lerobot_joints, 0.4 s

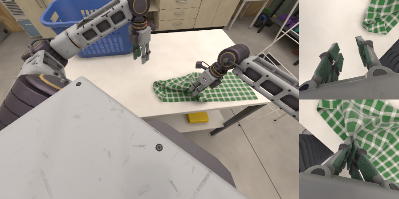R joints 76 20 -84 93 -95 79 2, 514 83 98, -7 25 -97, 93 -33 -15, 2. L joints 28 69 -16 120 80 -111 36, 458 390 193, -1 1 -100, 0 -100 -1, 44. Torso joints 342. Camera 81 44 592, 42 32 -85, 61 -79 0
{"right_j1.pos": 75.9, "right_j2.pos": 20.0, "right_j3.pos": -83.5, "right_j4.pos": 92.9, "right_j5.pos": -94.9, "right_j6.pos": 79.5, "right_j7.pos": 1.7, "right_grip.pos": 2, "left_j1.pos": 28.5, "left_j2.pos": 69.0, "left_j3.pos": -16.4, "left_j4.pos": 119.6, "left_j5.pos": 79.8, "left_j6.pos": -111.0, "left_j7.pos": 35.7, "left_grip.pos": 39, "t1.pos": 341.7}

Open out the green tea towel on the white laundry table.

{"right_j1.pos": 74.7, "right_j2.pos": 12.1, "right_j3.pos": -80.2, "right_j4.pos": 88.3, "right_j5.pos": -89.3, "right_j6.pos": 79.5, "right_j7.pos": 17.3, "right_grip.pos": 1, "left_j1.pos": 28.6, "left_j2.pos": 69.0, "left_j3.pos": -16.5, "left_j4.pos": 119.6, "left_j5.pos": 79.7, "left_j6.pos": -111.0, "left_j7.pos": 35.7, "left_grip.pos": 38, "t1.pos": 341.6}
